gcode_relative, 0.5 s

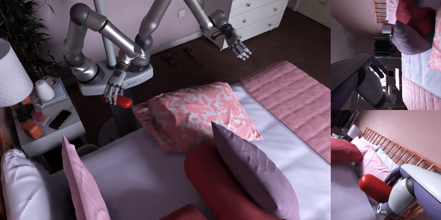R 400 -65 361, 35 -32 -88, 68 -56 47, 53, tips 17 19 136, 26 88 138, 6 88 138, -15 88 134. L 442 637 470, 54 60 -58, -83 51 -25, 56, tips 17 -15 137, 26 -88 137, 6 -88 138, -15 -88 133. Camera 1262 -139 1264, -60 24 -77, 37 93 -1

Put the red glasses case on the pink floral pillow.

T1 G91 G1 X14.2 Y137.0 Z0.8 A1.3 B3.1 C21.5 S38.3
T2 G91 G1 X0.0 Y0.0 Z0.0 A0.0 B0.0 C0.0 S56.3
